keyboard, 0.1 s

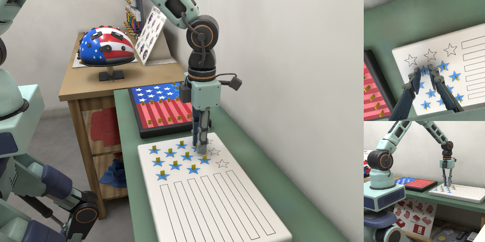R 42 387 559, -1 100 0, 28 0 -96, 24. Base. Camera 442, -1 50 87, 100 1 0

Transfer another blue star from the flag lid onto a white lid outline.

> r6
